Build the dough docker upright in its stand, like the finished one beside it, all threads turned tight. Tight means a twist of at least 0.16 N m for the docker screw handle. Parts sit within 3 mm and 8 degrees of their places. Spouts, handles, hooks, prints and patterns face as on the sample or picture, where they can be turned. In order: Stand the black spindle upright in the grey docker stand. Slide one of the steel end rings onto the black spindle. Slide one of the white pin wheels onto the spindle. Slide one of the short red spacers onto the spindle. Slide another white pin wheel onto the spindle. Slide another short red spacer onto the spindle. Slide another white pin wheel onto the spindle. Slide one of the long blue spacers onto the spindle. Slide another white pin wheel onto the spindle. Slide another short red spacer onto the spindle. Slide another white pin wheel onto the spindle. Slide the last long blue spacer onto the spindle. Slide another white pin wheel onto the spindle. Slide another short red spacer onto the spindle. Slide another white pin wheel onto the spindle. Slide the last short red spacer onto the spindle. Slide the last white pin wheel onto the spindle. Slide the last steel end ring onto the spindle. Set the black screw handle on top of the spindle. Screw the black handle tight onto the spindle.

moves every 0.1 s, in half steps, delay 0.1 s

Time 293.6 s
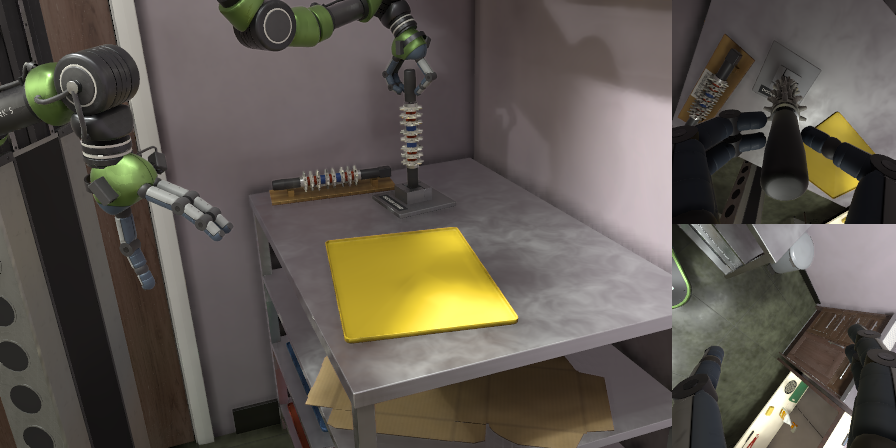C522 R444581443554582482578443475126t500425646i512574647m488574647e346539474 L538582649499600500585501448035t500526629i512474630m488475630e457534602

L501496498501342498500t500497501
L501496498502368496500t500493501i500508501m500508501
Lt500496500i500503500m500503500
L499496497502488496500t500497499i500503499m500503499
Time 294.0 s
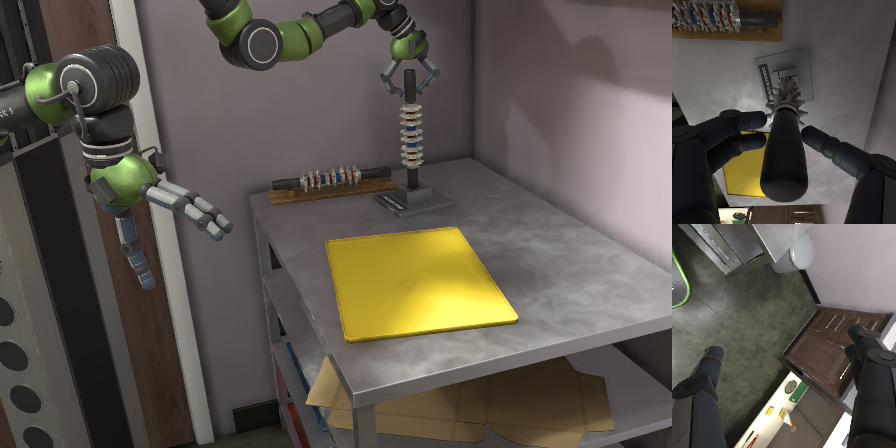C522 R444581443554582482578443475126t500425646i512574647m488574647e346539474 L538582649499600499597501526027t500523630i512478631m488478631e453539594

L497498496501560498500t500494497i500504498m500504498
L496498498500614500500t500492496i500506497m500506497
L498498499500644500500
L500496500499656497500t500495498
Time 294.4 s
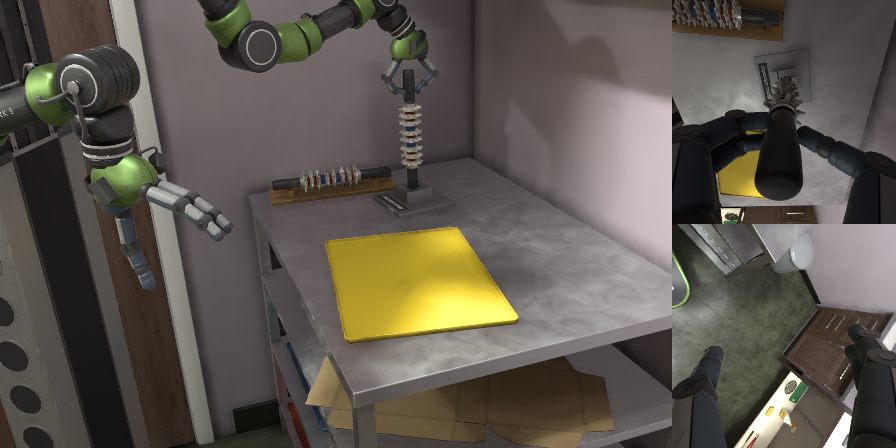C522 R444581443554582482578443475126t500425646i512574647m488574647e346539474 L538582649499600500600501506021t500519628i512481630m488481630e453538596

L501496498497658496500i500505499m500505499
L499494497497660496500
L497494496496660498500
L498494495496632498500t500497499i500502499m500502499
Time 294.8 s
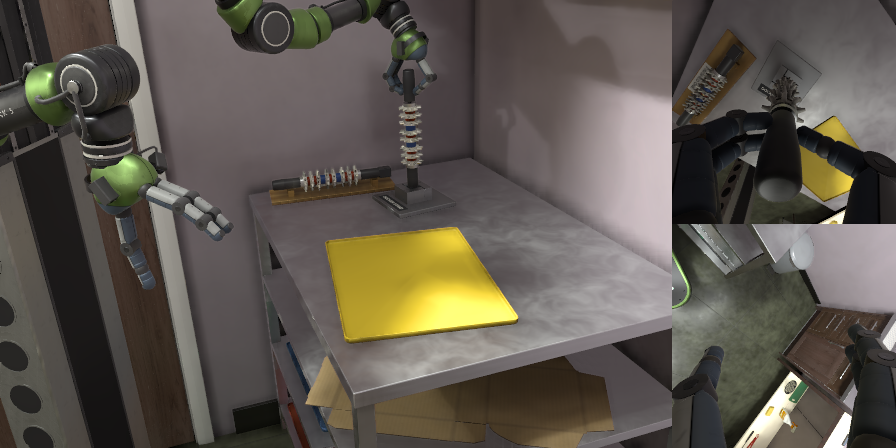C522 R444581443554582482578443475126t500425646i512574647m488574647e346539474 L538582649499600501561501421020t500519628i512482630m488482630e463527608

L498494495496584498500t500500499i500500499m500500499
L498496495498512499500t500501500i500499500m500499500
L496496498500440500500t500502500i500497500m500497500
L498496499500386500500t500503500i500496500m500496500
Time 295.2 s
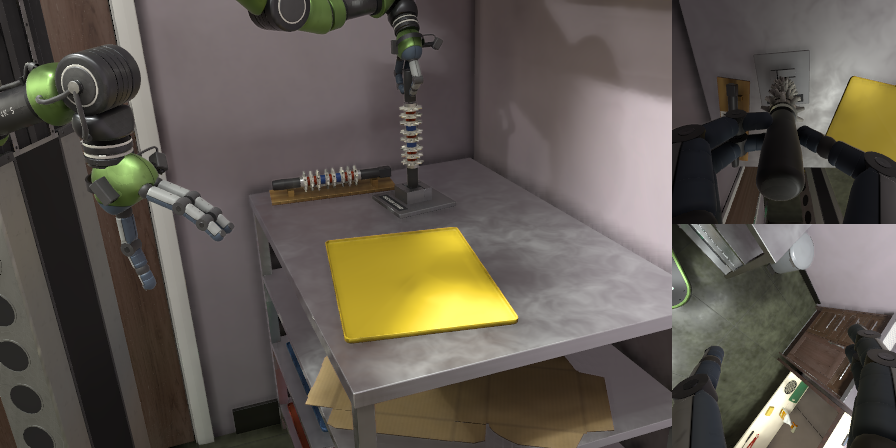C522 R444581443554582482578443475126t500425646i512574647m488574647e346539474 L539582649500600500525500403022t500520628i512481630m488481630e466523610

L496496498500356500500t500505500i500494500m500494500
L497496496499344497500t500507500i500494500m500494500
L499498497499342497500
L499498497499342497500t500499500i500502500m500502500
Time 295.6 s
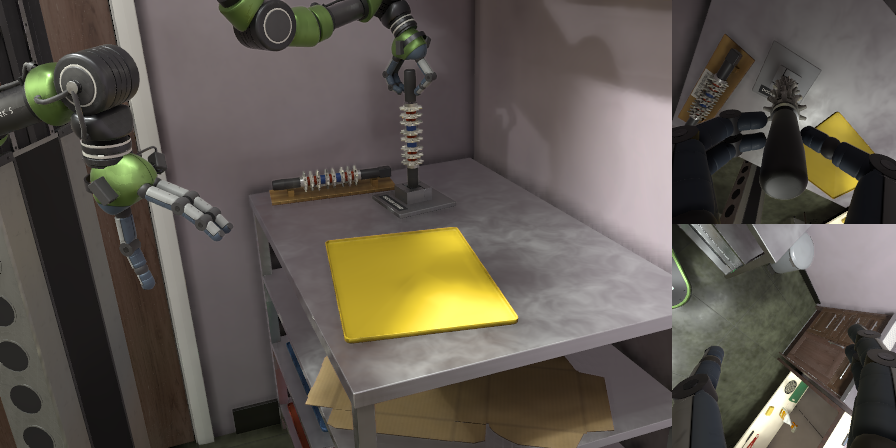C522 R444581443554582482578443475126t500425646i512574647m488574647e346539474 L538582649499600500585501448034t500526628i512475630m488475630e457534602

L499496497501342498500t500497501
L501496498502368496500t500493501i500508500m500508500
Lt500492501i500508501m500508501
L501496498502488496500t500498499i500501500m500501500
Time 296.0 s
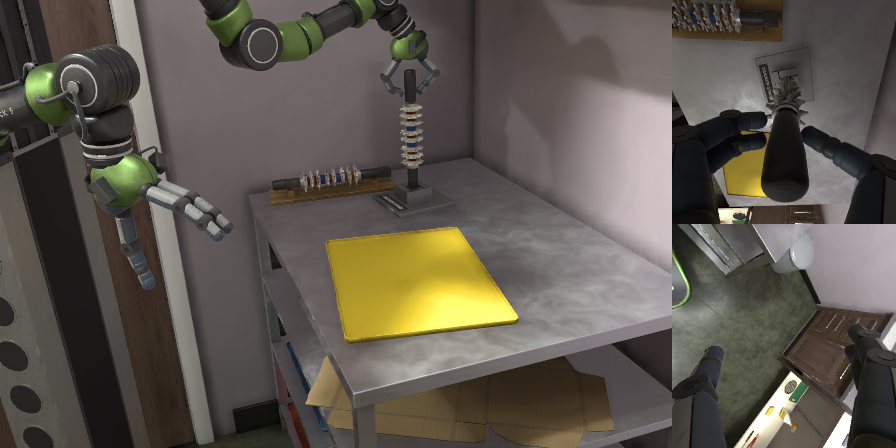C522 R444581443554582482578443475126t500425646i512574647m488574647e346539474 L538582649498600499598502519029t500524629i512477630m488477630e453538596

L497498496501562498500t500495498i500504499m500504499
L496498498500614500500t500494496i500504497m500505497
L496496498500644500500i500505498m500505498
L498496499499654497500i500505498m500505498
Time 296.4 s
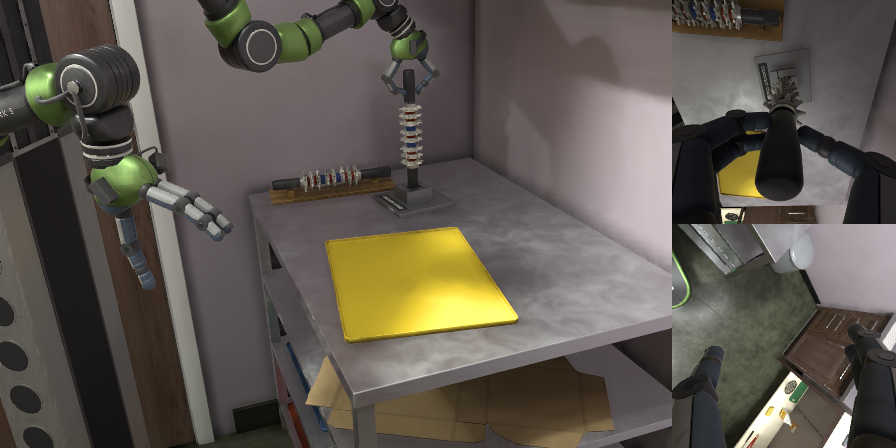C522 R444581443554582482578443475126t500425646i512574647m488574647e346539474 L538582649498600500600502496021t500519628i512481630m488481630e454537598

L501494498497658496500t500495498
L501494498497660496500
L499494497496660498500
L498494495496634498500
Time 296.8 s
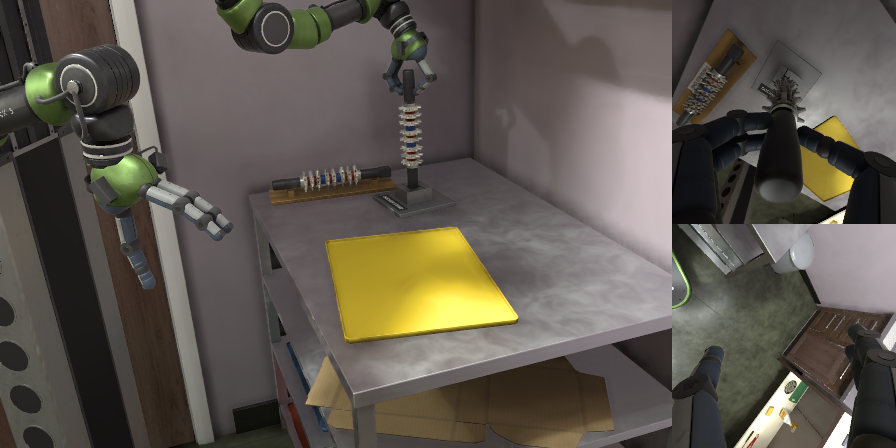C522 R444581443554582482578443475126t500425646i512574647m488574647e346539474 L538582649499600501561502421020t500519628i512482630m488482630e463527608

L498494495496586498500
hold
hold
hold
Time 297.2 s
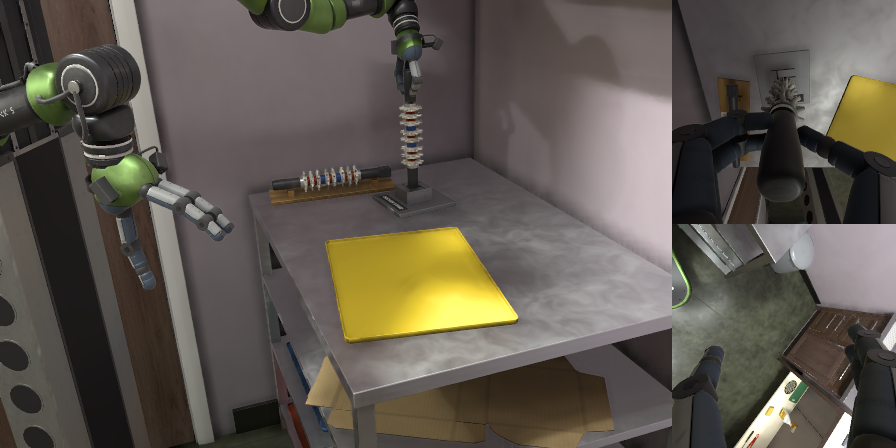C522 R444581443554582482578443475126t500425646i512574647m488574647e346539474 L539582649500600500518500402020t500519628i512482630m488482630e468521611

hold
Lt500496498i500503499m500504499
L496494498500500500500t500498500i500501500m500501500
Lt500501500i500499500m500499500
Lt500502500i500498500m500498500
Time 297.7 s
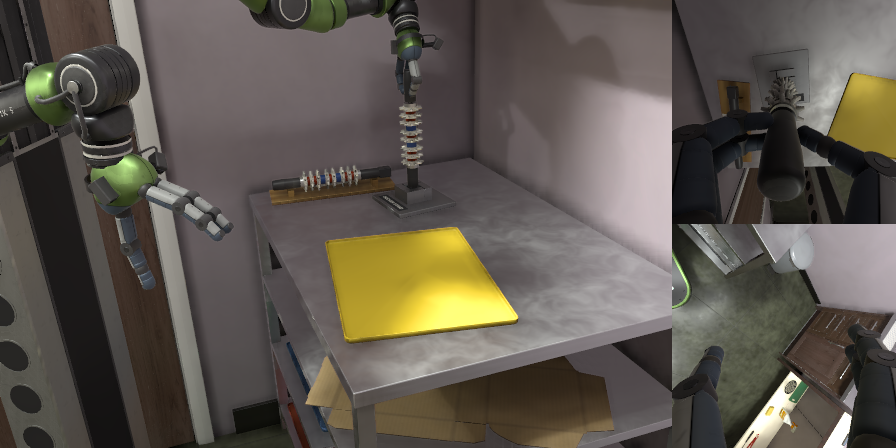C522 R444581443554582482578443475126t500425646i512574647m488574647e346539474 L539582649500600500517500401021t500520629i512482630m488482630e469520612

Lt500503499i500497499m500497499
hold
Li500498500
Lt500501500m500498500
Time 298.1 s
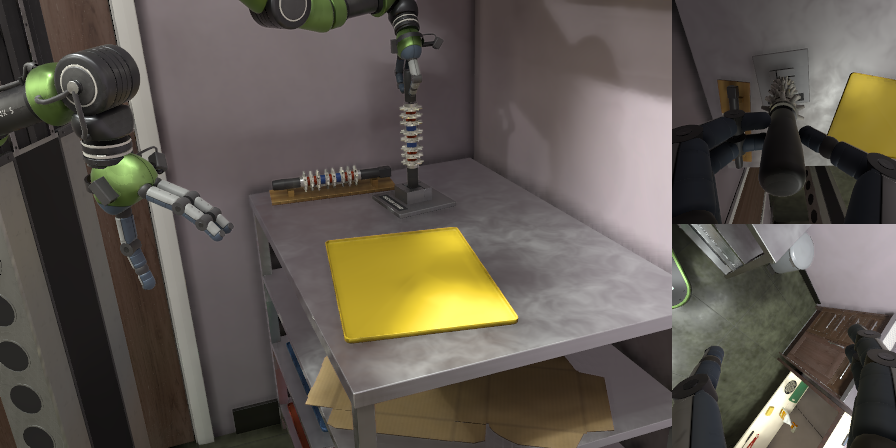C522 R444581443554582482578443475126t500425646i512574647m488574647e346539474 L538581649500600500517500401027t500523628i512479630m488479630e469520612

L498500499500492500500t500505501i500495501m500495501
L498500499500452500500i500495501m500495501
L498500499500404500500
L498498499500366500500i500497500
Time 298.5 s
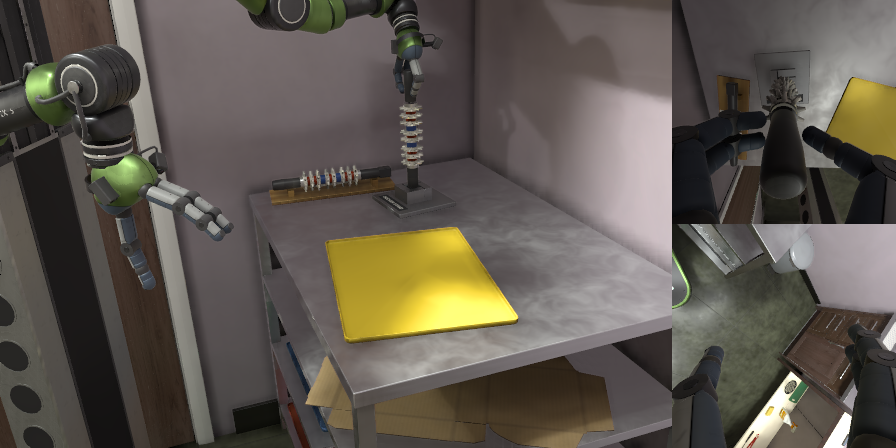C522 R444581443554582482578443475126t500425646i512574647m488574647e346539474 L539582649500600500529500404035t500527629i512475630m488475630e468521611

L497496496500348500500t500501500
L497496496501342498500m500499500
L498496495501340498500t500497500i500504500m500503500
L500496496502340496500t500498500i500502500m500502500
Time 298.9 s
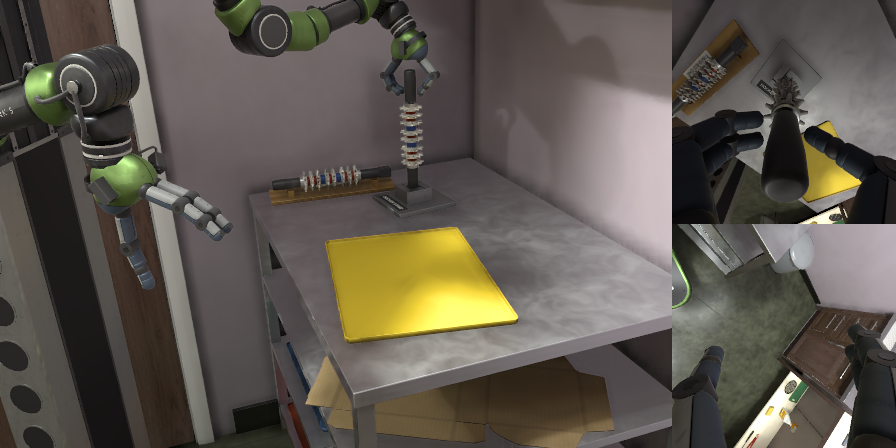C522 R444581443554582482578443475126t500425646i512574647m488574647e346539474 L538582649498600500594502467037t500528629i512473630m488473630e456535601

L501496498500348496500t500497500i500503500m500503500
L501496498501392494500t500490500i500509500m500510500
L501496498502448496500t500499500i500501500m500501500
L499496497501526498500t500496498i500503499m500503499
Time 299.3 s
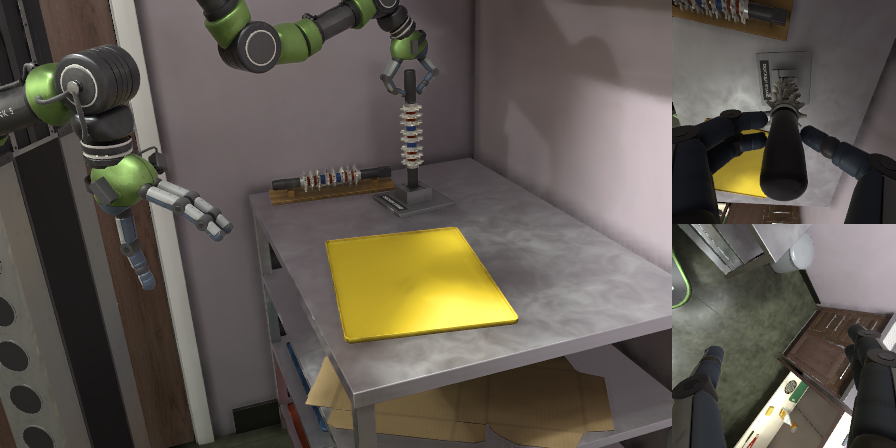C522 R444581443554582482578443475126t500425646i512574647m488574647e346539474 L539582649500600500595500532024t500521629i512480631m488480631e452539594

L496498498500590500500t500499500i500505500m500505500
L496498498500632500500t500500501i500505500m500505500
L498496499499650497500t500501501
L499496497499658497500t500499500i500500499m500499500
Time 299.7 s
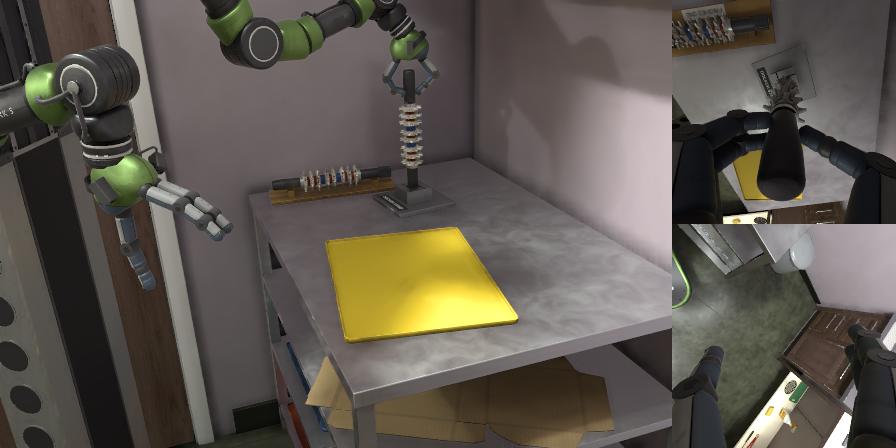C522 R444581443554582482578443475126t500425646i512574647m488574647e346539474 L538582649498600500599502485022t500522630i512482631m488483631e454537597

L501496498497660496500t500495497i500501499m500500499
L499496497497660496500t500492495i500502498m500502498
L499494497496652498500t500494497m500503499
L498492495496608498500t500499500i500501500m500501500
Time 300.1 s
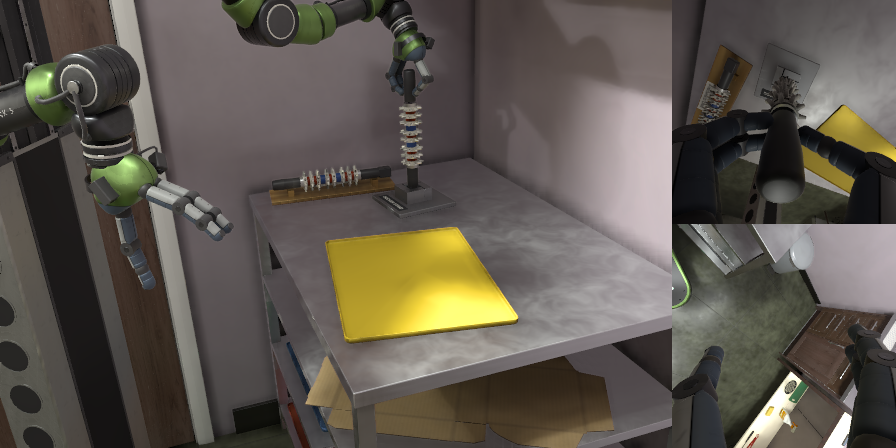C522 R444581443554582482578443475126t500425646i512574647m488574647e346539474 L538582649499600501552501415020t500520628i512482630m488482630e462528607

L498492495498552499500t500503502i500499501m500499501
L497494496498474499500t500505501i500497500m500497500
L498496499500410500500t500506500i500496500m500496500
L496498498500368500500t500506500i500494500m500493500
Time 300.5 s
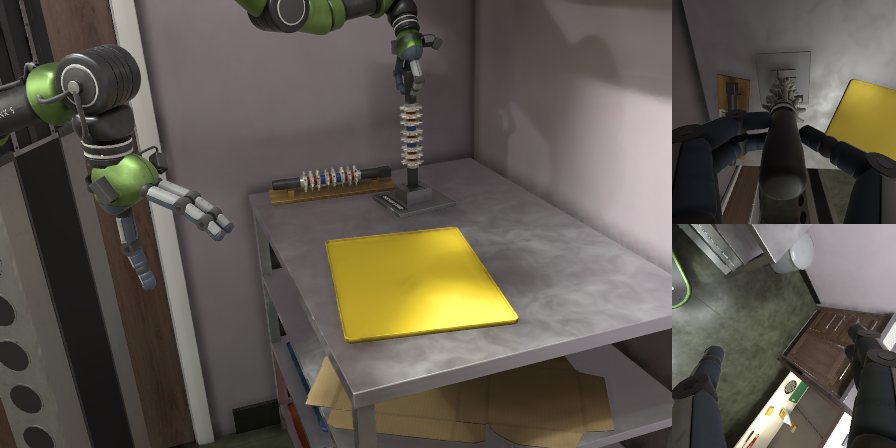C522 R444581443554582482578443475126t500425646i512574647m488574647e346539474 L539582649500600500538500408027t500524630i512480630m488480630e465524610

L496498498500348500500i500493500m500493500
L497496496499342497500i500495500
L499496497499342497500t500499500i500501500m500501500
L500496496502342496500t500497499i500504500m500504500
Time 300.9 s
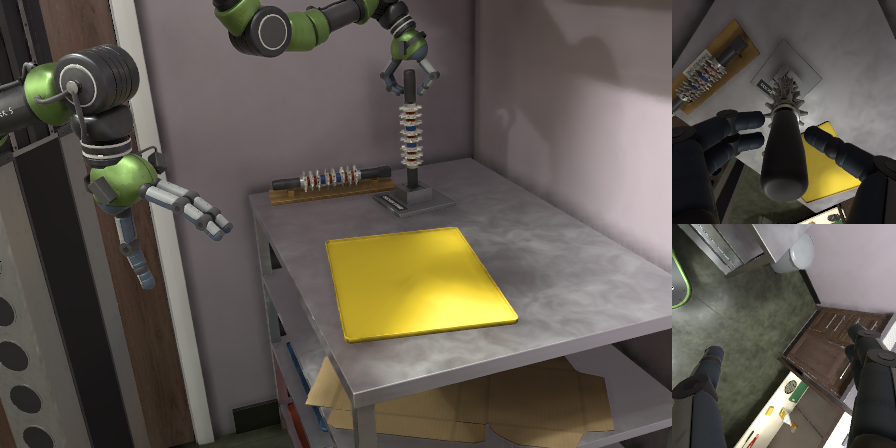C522 R444581443554582482578443475126t500425646i512574647m488574647e346539474 L538582649498600500595502468037t500528630i512474630m488474631e456535601

L502496496502350496500t500497500i500503500m500503500
L501496498502392496500t500489500i500510500m500510500
L501496498502450496500t500499500i500501500m500501500
L499496497501526498500t500496498i500503499m500503499
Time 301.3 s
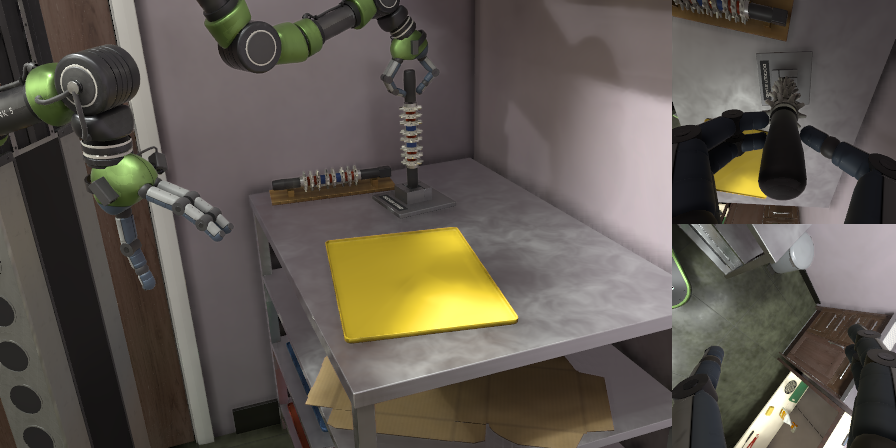C522 R444581443554582482578443475126t500425646i512574647m488574647e346539474 L539582649499600500595501530025t500522630i512480631m488480631e453539595

L496498498500590500500t500499500i500501500m500501500
L496498498500632500500t500495499i500503499m500503499
L498498499499652497500t500493498i500505499m500505499
L499496497497658496500t500492497i500506498m500505498
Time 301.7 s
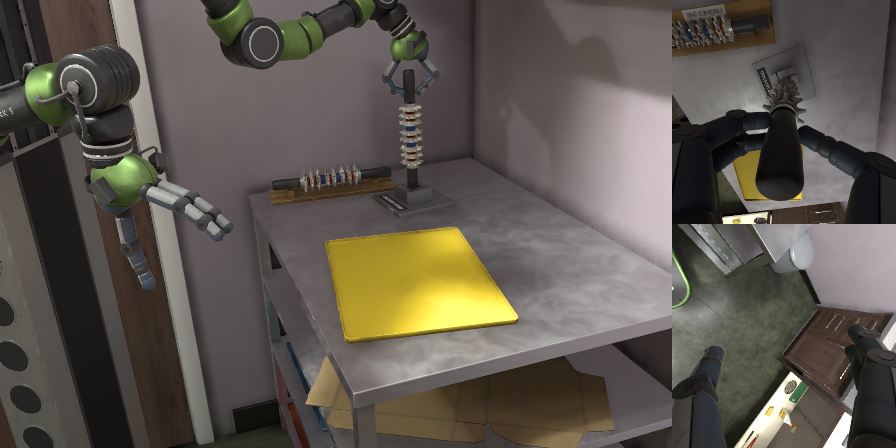C522 R444581443554582482578443475126t500425646i512574647m488574647e346539474 L538582649498600501597502475021t500519629i512481630m488482630e455536600

L499496497497660496500t500494497m500505498
L499494497496660498500t500494497m500505498
L499494497496652498500
L497494496496610498500
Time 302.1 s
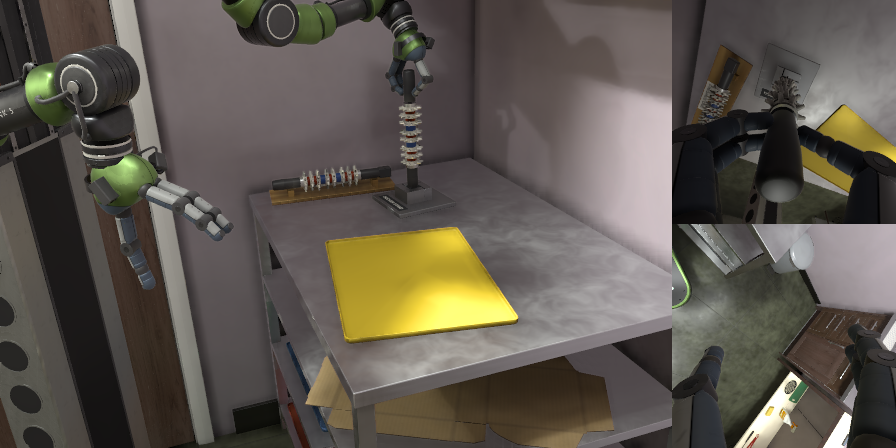C522 R444581443554582482578443475126t500425646i512574647m488574647e346539474 L538582649499600501543501410020t500519629i512482630m488482630e465525609

L498494495496562498500
hold
hold
hold
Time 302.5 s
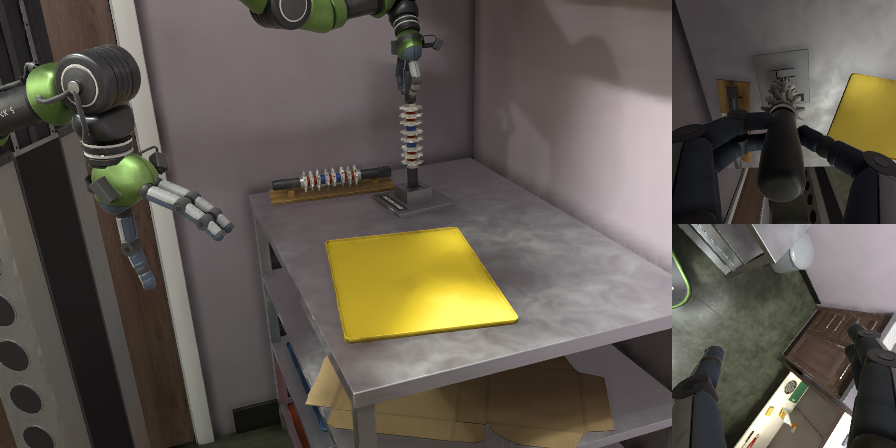C522 R444581443554582482578443475126t500425646i512574647m488574647e346539474 L539582649500600500517500401020t500519629i512482630m488482630e468521611

hold
Lt500497498i500503499m500503499
Lt500500499i500501500m500501500
Lt500502500i500498500m500498500
Lt500503500i500497500m500497500
Lt500503500i500496500m500496500
